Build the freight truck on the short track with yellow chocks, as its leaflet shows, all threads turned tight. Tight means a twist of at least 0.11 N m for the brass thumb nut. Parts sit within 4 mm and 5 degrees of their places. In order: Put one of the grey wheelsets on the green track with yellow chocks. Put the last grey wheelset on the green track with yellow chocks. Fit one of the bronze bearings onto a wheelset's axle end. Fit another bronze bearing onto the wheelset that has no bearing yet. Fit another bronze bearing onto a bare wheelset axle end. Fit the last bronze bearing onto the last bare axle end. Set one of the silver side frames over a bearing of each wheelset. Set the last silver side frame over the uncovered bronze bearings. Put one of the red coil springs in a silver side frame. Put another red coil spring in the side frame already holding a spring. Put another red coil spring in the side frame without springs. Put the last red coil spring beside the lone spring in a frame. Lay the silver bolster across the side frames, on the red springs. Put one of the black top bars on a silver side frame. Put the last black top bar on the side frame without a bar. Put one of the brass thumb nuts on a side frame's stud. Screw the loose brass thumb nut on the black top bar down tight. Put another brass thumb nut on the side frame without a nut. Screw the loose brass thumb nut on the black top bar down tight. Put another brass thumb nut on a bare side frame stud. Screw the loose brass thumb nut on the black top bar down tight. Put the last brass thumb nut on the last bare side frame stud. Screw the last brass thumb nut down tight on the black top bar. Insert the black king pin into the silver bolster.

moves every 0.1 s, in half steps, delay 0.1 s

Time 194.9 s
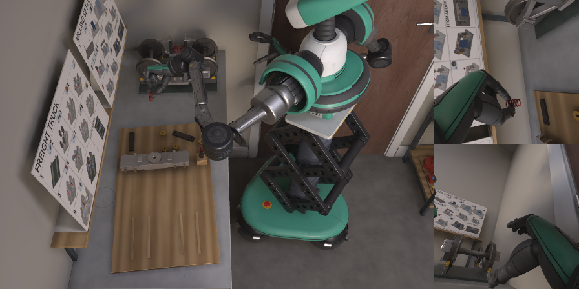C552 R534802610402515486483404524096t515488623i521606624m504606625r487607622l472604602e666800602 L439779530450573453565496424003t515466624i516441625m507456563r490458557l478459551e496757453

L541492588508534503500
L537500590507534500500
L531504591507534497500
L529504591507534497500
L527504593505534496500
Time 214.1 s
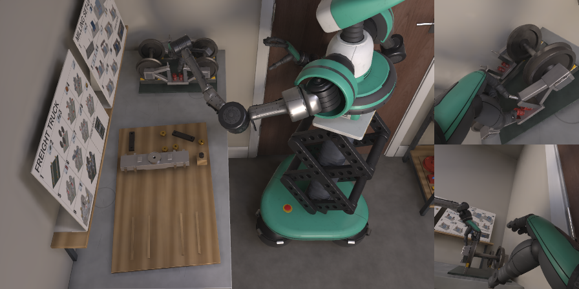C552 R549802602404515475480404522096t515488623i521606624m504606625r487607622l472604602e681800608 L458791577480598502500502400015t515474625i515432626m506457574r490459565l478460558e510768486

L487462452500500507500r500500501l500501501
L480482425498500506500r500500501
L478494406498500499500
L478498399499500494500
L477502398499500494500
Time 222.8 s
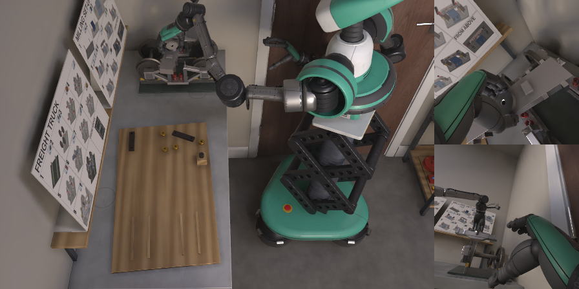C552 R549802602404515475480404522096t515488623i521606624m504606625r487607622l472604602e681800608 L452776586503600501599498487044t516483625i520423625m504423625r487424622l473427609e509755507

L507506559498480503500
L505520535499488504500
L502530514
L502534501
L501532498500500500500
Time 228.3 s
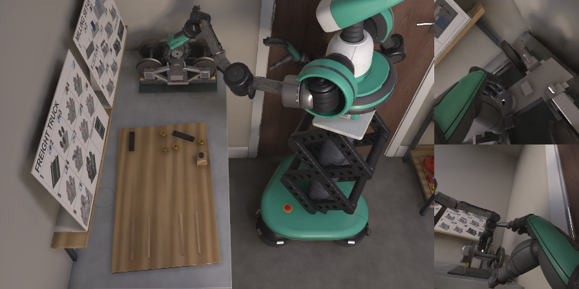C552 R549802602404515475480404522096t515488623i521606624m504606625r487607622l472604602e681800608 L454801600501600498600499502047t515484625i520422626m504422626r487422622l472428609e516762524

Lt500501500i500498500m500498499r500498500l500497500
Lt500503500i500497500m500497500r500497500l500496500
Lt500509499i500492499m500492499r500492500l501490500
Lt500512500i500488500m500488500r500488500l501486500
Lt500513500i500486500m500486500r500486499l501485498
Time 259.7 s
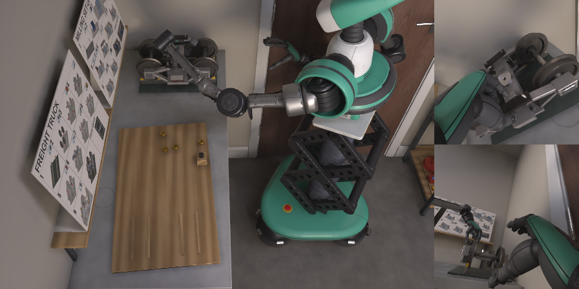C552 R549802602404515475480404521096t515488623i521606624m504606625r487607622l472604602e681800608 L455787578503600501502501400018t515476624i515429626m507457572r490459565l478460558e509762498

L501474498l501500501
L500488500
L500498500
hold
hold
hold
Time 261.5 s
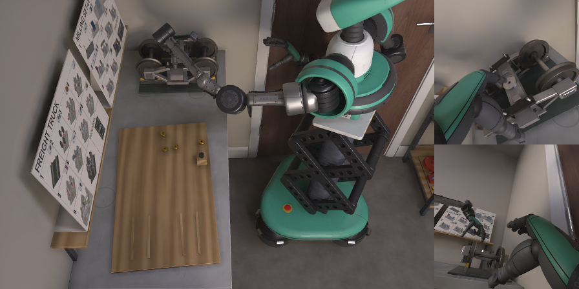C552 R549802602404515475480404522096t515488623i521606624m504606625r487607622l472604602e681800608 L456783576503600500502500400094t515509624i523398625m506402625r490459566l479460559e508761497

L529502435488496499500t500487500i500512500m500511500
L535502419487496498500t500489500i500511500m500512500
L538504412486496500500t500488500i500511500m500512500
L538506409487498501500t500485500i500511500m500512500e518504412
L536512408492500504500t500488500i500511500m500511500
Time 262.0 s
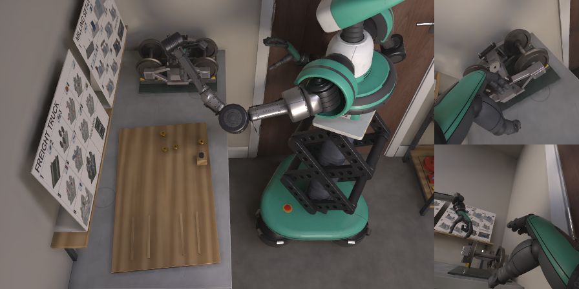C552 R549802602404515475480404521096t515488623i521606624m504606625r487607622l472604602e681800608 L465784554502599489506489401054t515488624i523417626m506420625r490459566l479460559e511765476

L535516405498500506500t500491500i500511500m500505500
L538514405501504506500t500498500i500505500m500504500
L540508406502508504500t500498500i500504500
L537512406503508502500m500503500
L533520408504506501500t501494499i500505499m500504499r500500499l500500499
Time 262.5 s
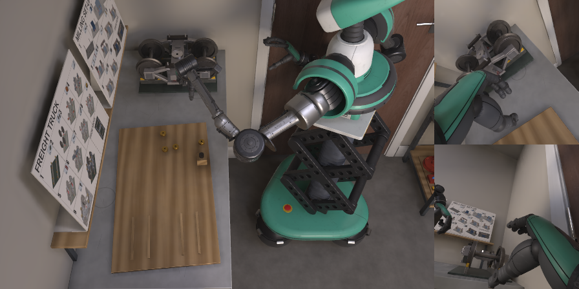C552 R549802602404514475480404521096t515488623i521606624m504606625r487607622l472604602e681800608 L474788528496599490503490401038t515480624i523427626m506428625r490459566l479460559e524762448

L528536412507504497500t500499500i500501500m500501500r500501500l500501500
L520550416509504494500m500499500
L515558420510504493500i500498500r500500501l500500501
L513560426510502493500e545420471
L509560443508500496500e532454483
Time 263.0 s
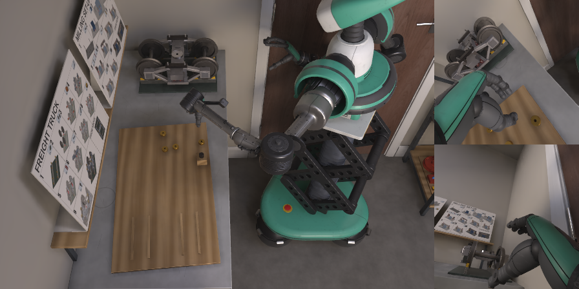C552 R549802602404514475480404521096t515488623i521606624m504606625r487607622l472604602e681800608 L480799508499600497499497400036t515479624i523428625m506428625r490460566l479461560e539745432

L506554460507500497500e515482493
L503544478e504496498
L501532491
L500516500
hold
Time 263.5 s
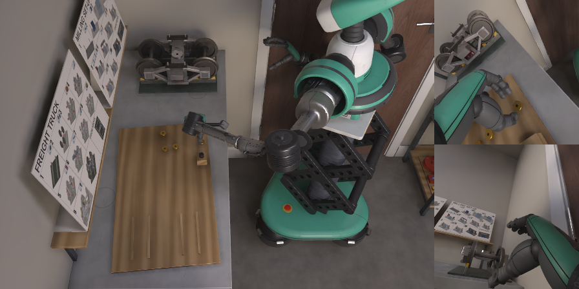C552 R549802602404515475480404521096t515488623i521606624m504606625r487607622l472604602e681800608 L481812500501600501499501400036t515479624i524428625m506428625r490460566l479461560e542739430

hold
hold
L502512501
L504526501
L504528501
L502522501
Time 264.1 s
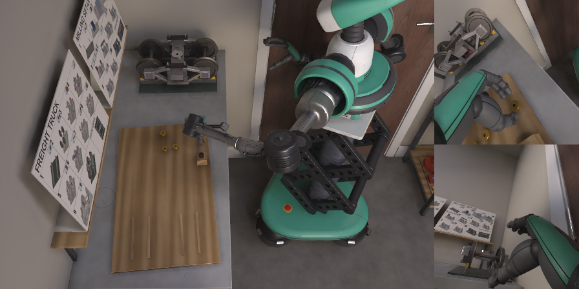C552 R549802602404515475480404521096t515488623i521606624m504606625r487607622l472604602e681800608 L482815500501600501499501400036t515479624i524428625m506428625r490460566l479461560e542741430

L500516500499500502500
L500512500
L500506500
hold
L500500500
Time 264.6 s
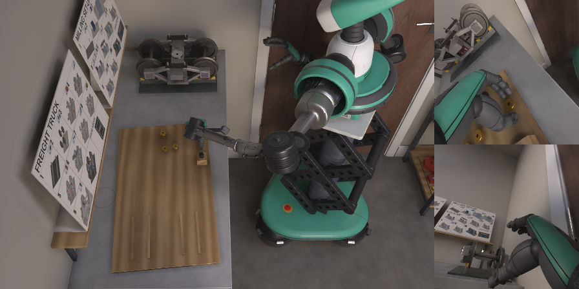C552 R549802602404515475480404521096t515488623i521606624m504606625r487607622l472604602e681800608 L481819500500600500499500400036t515479624i524428625m506428625r490460566l479461560e541742430

hold
Lt500497500i500502500m500503500
Lt500495500i500504500m500505500
Lt500495500
Lt500495500i500504500m500505500
Lt500496500i500504500m500505500
Lt500496500i500504500m500505500
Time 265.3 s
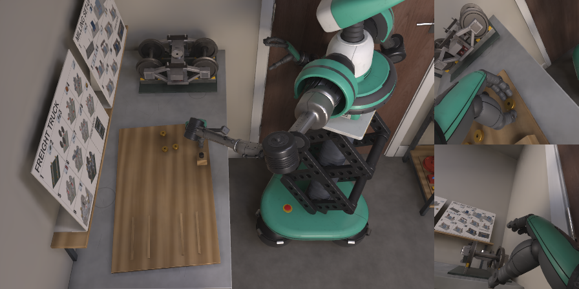C552 R549802602404515475480404521096t515488623i521606624m504606625r487607622l472604602e681800608 L482819501500600500499500400024t515473624i523432625m506434625r490460566l479461560e541742430

Lt500496500i500504500m500505500
Lt500501500i500504500m500502500
Lt500501500i500504500m500500499
Li500505500
Lt500496499i500500499m500502499
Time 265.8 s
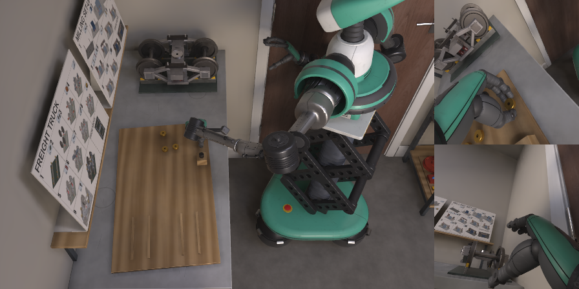C552 R549802602404515475480404521096t515488623i521606624m504606625r487607622l472604602e681800608 L482819501500600500499500400020t515472625i524438625m506438626r490460566l479461560e541742431

Lt501489498i499502499m500505499r500500498l500500498
L500496500t501489497r500500497l501500497
L499480504500498500500t501490497i499504499m500505498
L496462512500494500500i499505499m500506498r500500497l501499497
L493456534500486500500t500491498r500500497
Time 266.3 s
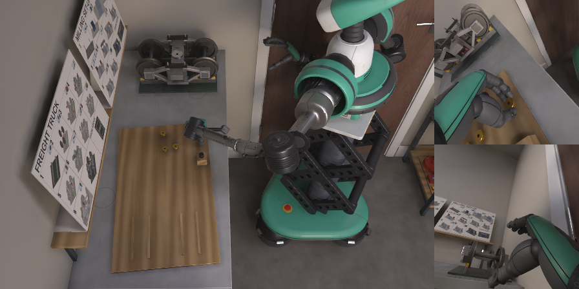C552 R549802602404515475480404521096t515488623i521606624m504606625r487607622l472604602e681800608 L481816501500600500501500400017t516469624i523437625m506438625r490460564l479461557e542740430

L488456558500478500500r500500497l500500498
L482458578500470500500r500500497l500500498
L478456587500466500500
L478456590501464498500t499489497i500505498r500499497l500499498
L477456591502464501500t499488496m500506497l500499498
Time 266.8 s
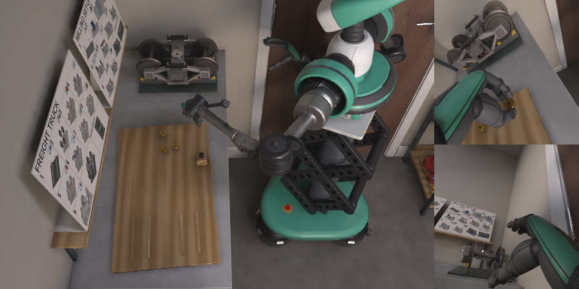C552 R549802602404515475480404521096t515488623i521606624m504606625r487607622l472604602e681800608 L478805517501600500522499402017t516470624i523438625m506439625r490460560l479460554e537749433

L477456591502464501500t500486496i499506498m500507497l500499498
L477456591502464501500i499506498m500508497r499499498
L480458591500464500500l500499499
L481458592500466500500
L480456591500466500500r500498499
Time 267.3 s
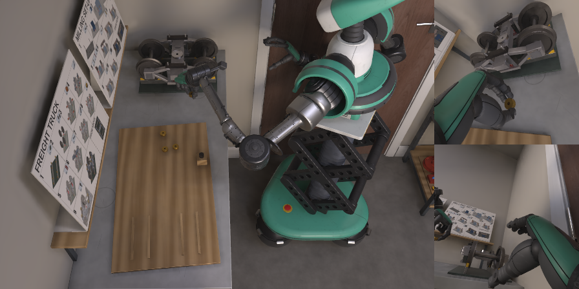C552 R549802602404515475480404521096t515488623i521606624m504606625r487607622l472604602e681800608 L471793545501600501556500417016t515470624i524439625m506439625r490458556l478458551e521768455

L480456591499464502500
L480458591499464502500
L482460588500466500500
L485466577500470500500
L488476562499476502500
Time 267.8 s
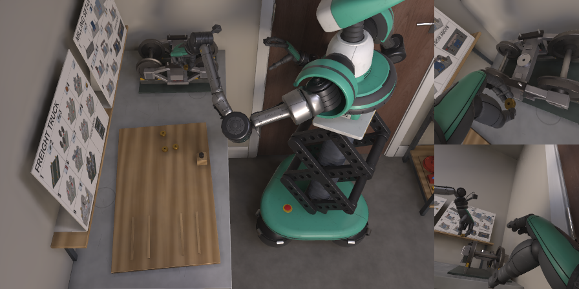C552 R549802602404515475480404522096t515488623i521606624m504606625r487607622l472604602e681800608 L465781569502600501579499439016t515470624i524439625m506439625r490457556l478458551e511768483

L490496542499484502500
L495514524499490502500t501488497i499504499m499507497
L497524510t501490497
L499524502t501491498i499503499m500506497
L500516500502500501500
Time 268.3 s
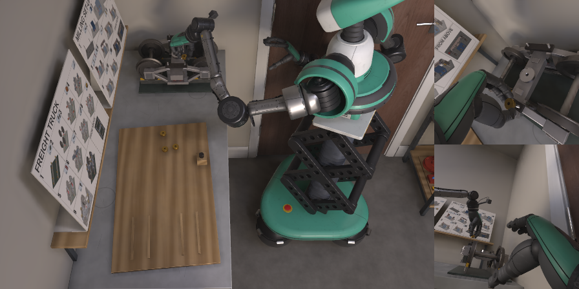C552 R549802602404515475480404522096t515488623i521606624m504606625r487607622l472604602e681800608 L464782577501600500586499449016t516470624i524438625m506439625r490457556l478458551e510767491

Lt500491498
hold
hold
L501502498
L500506500498500499500
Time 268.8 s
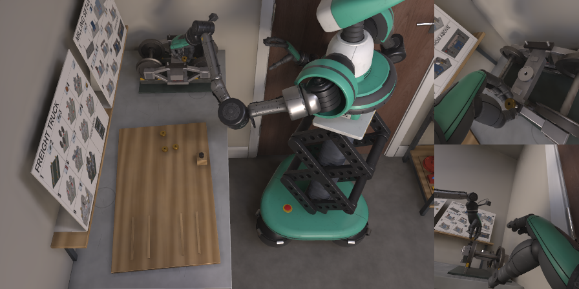C552 R549802602404515475480404522096t515488623i521606624m504606625r487607622l472604602e681800608 L464784577500600501586500449017t516471625i523438625m506439625r490457556l478458551e510769490

L500508500
L500508500
L500508500
L500508500t499490497i500503499
L500508500e499498494
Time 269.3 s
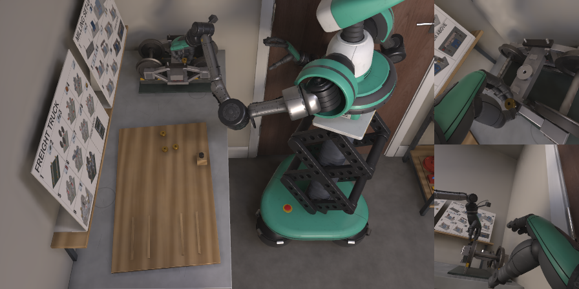C552 R549802602404515475480404521096t515488623i521606624m504606625r487607622l472604602e681800608 L464786577501600500586499449017t516471625i523438625m506439625r490457556l478458551e511769490

L500508500
L500506500500524500500
L501504498500566500500
L500500497500572500500t499490497i499504499
L498500499502538501500t500488497i499505499m499507497
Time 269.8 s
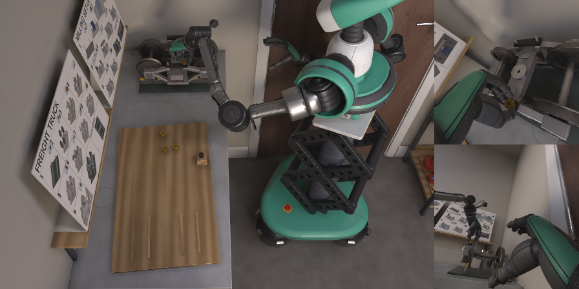C552 R549802602404515475480404522096t515488623i521606624m504606625r487607622l472604602e681800608 L464788577501600499567499426016t516470624i524438625m507439625r490457556l478458551e511769486

Lt500487497m499508497
Lt499486496i499506498
Lt499488497i499505499
Lt499491498i500503499m500506498
Lt499493498m500504498
Lt500497499i500501499m500501499
Lt500500499i499500500m500499500
Lt500501500i499499500m500499500
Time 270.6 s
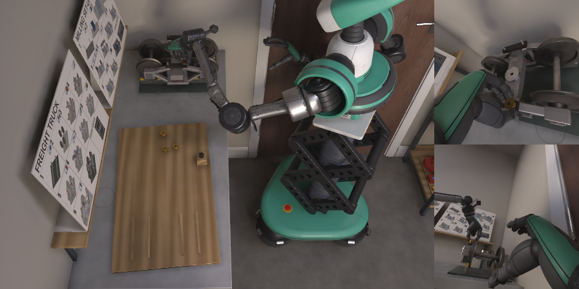C552 R549802602404514475480404522096t515488623i521606624m504606625r487607622l472604602e681800608 L463788577500600500560500420019t516472624i524437625m506438625r490457556l478458551e511769486

Lt500502500i500498500m500498500
Lt500502500i500497500m500498500
Lt500504500i500495500m500495500r500501501l500501501
Lt499503500m500495500r500501502l500500503
Lr500502506l500501504
Lt499500500r500501504l501502506
Lr500501507
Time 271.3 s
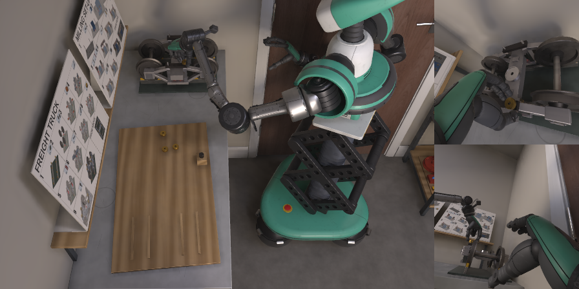C552 R549802602404515475480404522096t515488623i521606624m504606625r487607622l472604602e681800608 L463788577500600500560500420028t515475624i524432625m506432625r490459560l478459554e511769486

L497498508500502497500r500501505l500500502
L490500515r500501503l500500502
L480500511r500500502
L474500502m500499501r500500501
L472500505t499495499l501501501
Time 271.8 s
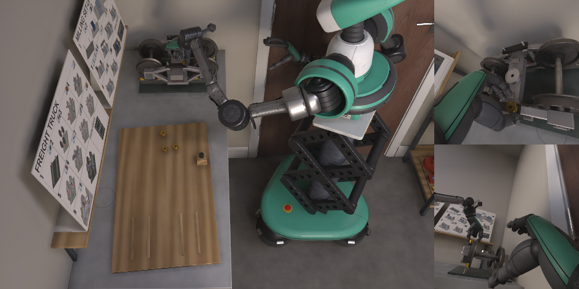C552 R549802602404514475480404521096t515488623i521606624m504606625r487607622l472604602e681800608 L461788579502600500559499419033t516480625i524432625m506432625r490460565l478460559e510769489

L476500517t500493499
L486500527t501492499
L498500530t503492499
L513498526t504493499
L524498522t505496500
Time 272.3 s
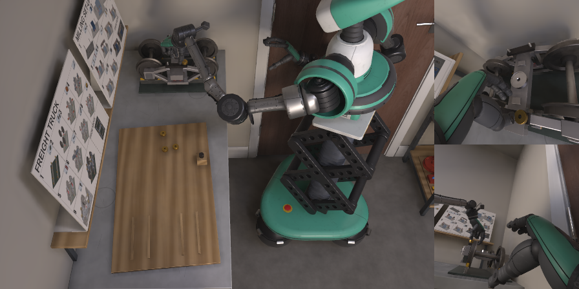C552 R549802602404515475480404521096t515488623i521606624m504606625r487607622l472604602e681800608 L456788584502600500559499419027t512473624i524432625m506431626r490460566l479461560e510767495

L530500509t505500501
L528500495t503502501
L520500482t501504501
L513500475t500506501
L501502471t498507501
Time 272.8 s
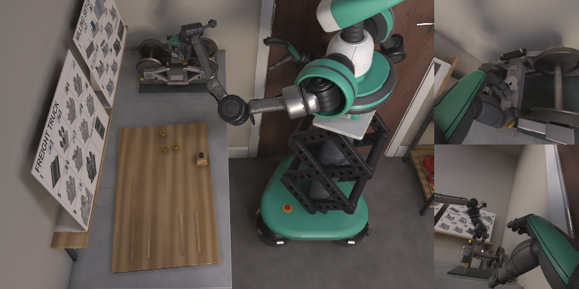C552 R549802602404514475480404522096t515488623i521606624m504606625r487607622l472604602e681800608 L463788584501600500559499419023t519469624i524432625m506431626r490460566l479461560e510769491

L490502473t496508501
L478502479t494507501
L469502488t492505500
L467500501t491500499
L472500515t492495499
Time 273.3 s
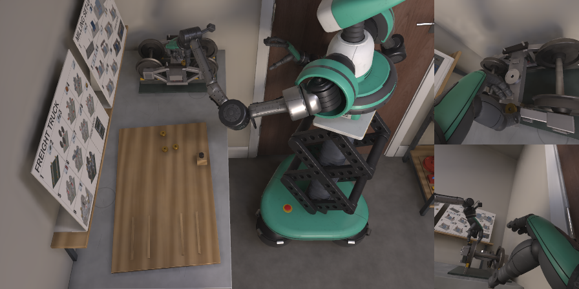C552 R550802602404514475480404521096t515488623i521606624m504606625r487607622l472604602e681800608 L460788579502600500559499419036t519483625i524432625m506431626r490460566l479461560e510769489

L484500526t496491499
L498498530t500490499
L512498528t503492499
L522498521t506493500
L529498511t507497500e500500493
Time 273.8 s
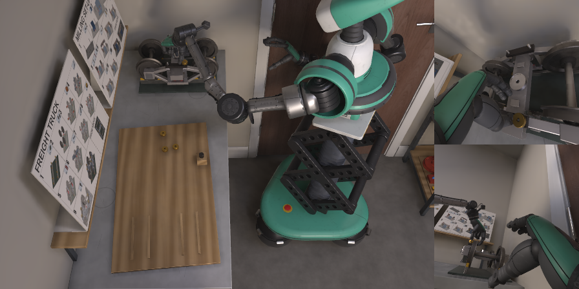C552 R549802602404515475480404521096t515488623i521606624m504606625r487607622l472604602e681800608 L457789584502600500559499419028t507475623i524432625m506431626r490460566l479461560e510768495

L531500498t508501501
L523500485t507505502
L513502475t504507502
L501502471t501509502
L489502470t498509501
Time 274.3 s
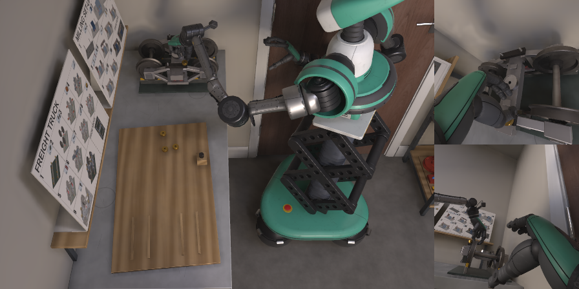C552 R549802602404514475480404522096t515488623i521606624m504606625r487607622l472604602e681800608 L464788583501600500559499419023t520470624i524432625m506431626r490460566l479461560e510769490

L478502479t496508501
L471500489t493506500
L467498501t491501500
L471500514t491495499
L483500524t493490499
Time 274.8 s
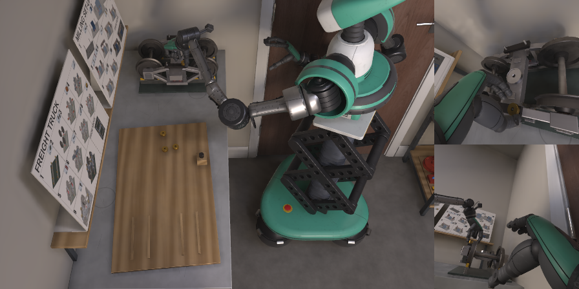C552 R549802601404514475480404521096t515488623i521606624m504606625r487607622l472604602e681800608 L458789579502600500559499419040t516486625i524432625m506431626r490460566l479461560e510768491

L496498529t498488499
L511496530t502489499
L521498522t506491499
L529498511t508494500
L530500499t508500501
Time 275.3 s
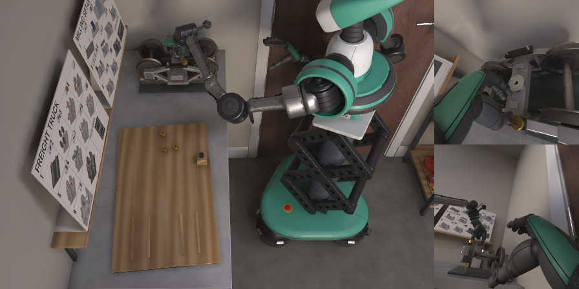C552 R549802602404515475480404522096t515488623i521606624m504606625r487607622l472604602e681800608 L458789585501600500559499419025t508471623i524432625m506431626r490460566l479461560e510767495

L523500485t506504501
L515500476t504507502
L501500471t501509502
L488502472t499510502
L476500478t496509501
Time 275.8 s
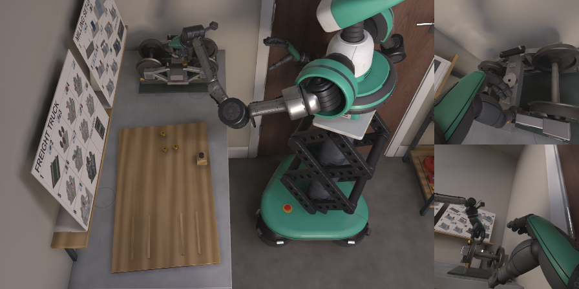C552 R549802602404514475480404522096t515488623i521606624m504606625r487607622l472604602e681800608 L463789581501600500559499419025t522471624i524432625m506431626r490460566l479461560e511769489

L471500489t493506500
L467500501t491501500
L471500514t491496499
L484500526t494491499
L497498532t498489499
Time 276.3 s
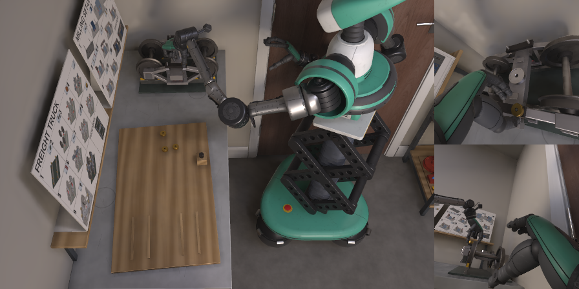C552 R549802601404515475480404521096t515488623i521606624m504606625r487607622l472604602e681800608 L457789580502600499559499419038t512484625i524432625m506431626r490460566l479461560e510768493

L511496530t502489499
L521498522t506490499
L528498512t508493500
L532500500t510499501
L525500486t508504502
